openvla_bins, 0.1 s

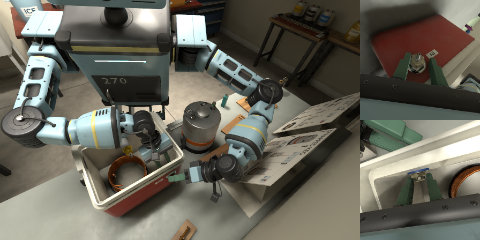R -59 173 688, 29 77 57, -84 49 -24, 27. L -17 216 654, -84 30 45, -51 -19 -84, 38. Base. Camera 1542, 6 -65 -76

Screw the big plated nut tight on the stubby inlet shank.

128 128 128 128 128 128 40 128 128 128 130 130 127 88 128 128 128
